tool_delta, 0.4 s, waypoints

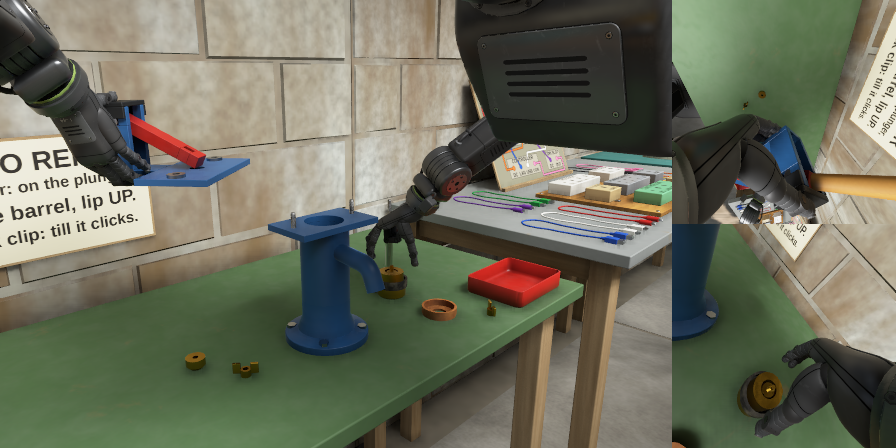R 104 337 949, 0 100 0, -88 0 48, 78, tips 12 -6 104, 20 85 105, 6 85 105, -8 34 55, -18 33 50. L -280 65 665, 15 7 99, -9 -99 8, 81, tips 13 10 103, 19 -95 102, 4 -94 105, -9 -96 100, -24 -82 89. Base. Camera 414, -1 27 96, 100 2 0

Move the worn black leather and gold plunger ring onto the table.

R501500544500500500500t500500500i500500500m500500500l500500499 L498503500499500497497t503457500i497547504m500532500r500523505 B500500500
